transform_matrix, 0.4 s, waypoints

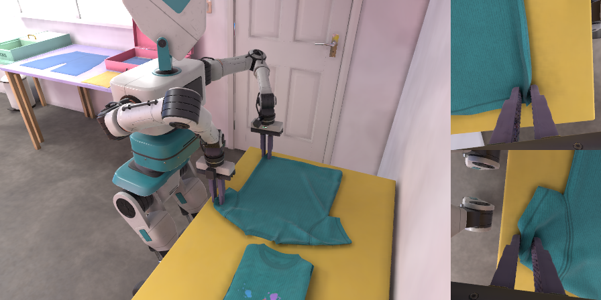R 299 -74 14, 5 0 -100, 100 3 5, 19. L 348 280 14, 5 0 -100, -100 -3 -5, 15. Base. Camera 752 -856 811, -40 74 -54, 88 47 -1
right matrix: -0.033 0.998 0.048 0.299 0.999 0.033 0.001 -0.074 0.000 0.048 -0.999 0.014; gripper: 0.019
left matrix: 0.034 -0.998 0.052 0.348 -0.999 -0.035 -0.002 0.280 0.003 -0.052 -0.999 0.014; gripper: 0.015
base: 0.000 0.000 0.000

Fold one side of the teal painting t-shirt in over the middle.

right matrix: -0.034 0.998 0.044 0.305 0.999 0.034 0.001 -0.074 -0.001 0.044 -0.999 0.011; gripper: 0.010
left matrix: 0.034 -0.998 0.050 0.353 -0.999 -0.034 -0.002 0.280 0.004 -0.050 -0.999 0.012; gripper: 0.008
